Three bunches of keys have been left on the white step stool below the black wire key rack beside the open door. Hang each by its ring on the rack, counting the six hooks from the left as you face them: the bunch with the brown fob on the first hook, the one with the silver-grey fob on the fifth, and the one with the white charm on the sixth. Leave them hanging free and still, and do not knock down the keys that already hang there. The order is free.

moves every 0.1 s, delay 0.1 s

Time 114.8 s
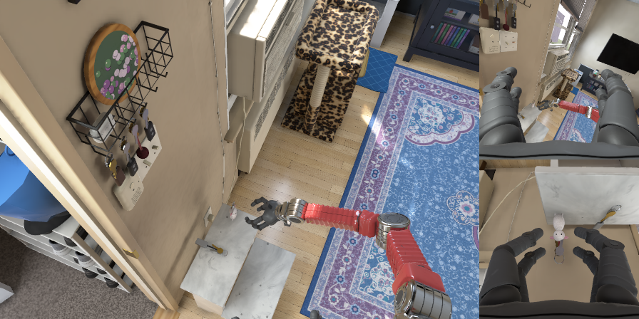C560 R513882409437573526462500408048t518468647i518532647m482532647r482468647e618805362 L514705280500507600596471502126t518574647i518426647m482426647r482574647e468754182

R500518500e500531491 L501518499e496519503
R500517500e500532490 L501517499e496518504
R500513500e501532490 L502514499e496515504
R500507500e501527490 L502508499e496509504
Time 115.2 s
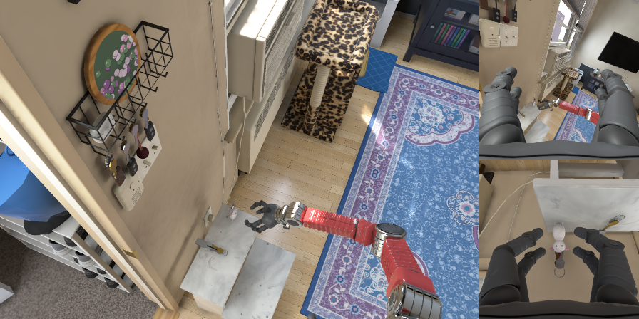C560 R512891409437573526462500407048t518468647i518532647m482532647r482468647e619821357 L514714280500507600596471502126t518574647i518426647m482426647r482574647e466763184

Re500517492
L502499499
hold
hold
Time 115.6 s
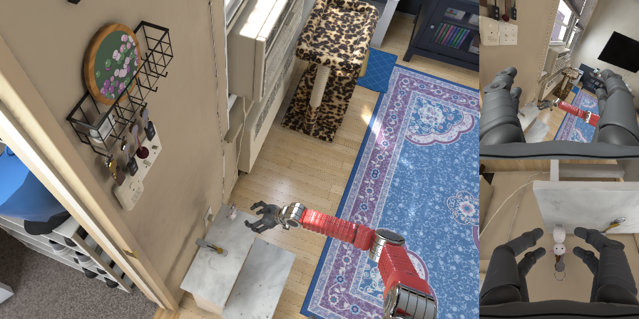C560 R512891409437573526462500408048t518468647i518532647m482532647r482468647e619826355 L514714280500507600596471502126t518574647i518426647m482426647r482574647e465764184

hold
R493502503
R484505506 L501499500
R477508509
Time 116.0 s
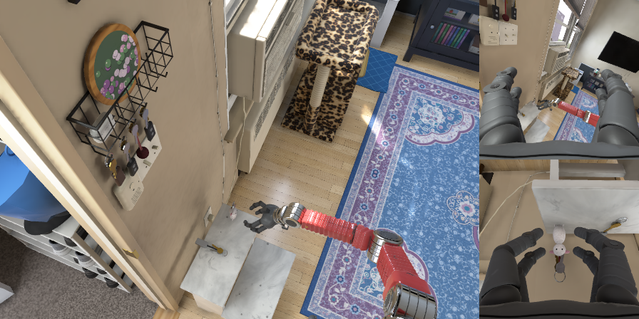C560 R509892410437573526462500408048t518468647i518532647m482532647r482468647e615826355 L514714280500507600596471502126t518574647i518426647m482426647r482574647e465764184

R474509510
R475506510500501500500
R480503508
R485501506
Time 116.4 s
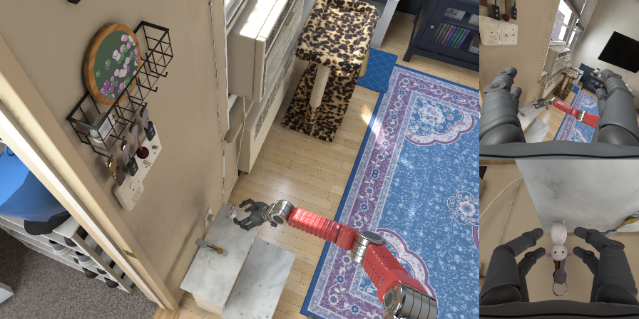C560 R499896414437573526461500408048t518468647i518532647m482532647r482468647e602828355 L514714280500507600596471502126t518574647i518426647m482426647r482574647e465764184

R488500505
hold
R498499501
hold
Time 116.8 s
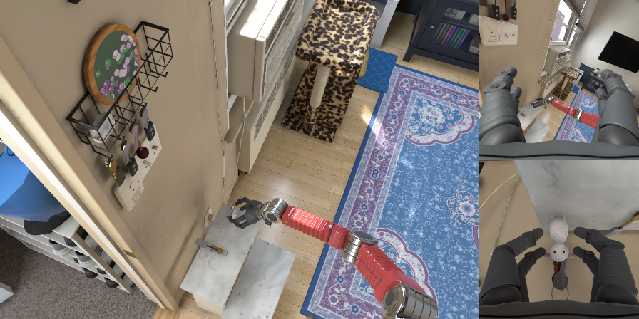C560 R496896416437573527461500408048t518468647i518532647m482532647r482468647e597827356 L514714280500507600596471502126t518574647i518426647m482426647r482574647e465764184

hold
R501499499
R502499499t500502500i500498500m500498500r500502500
Rt500505500i500494500m500495500r500505500
Rt500505500
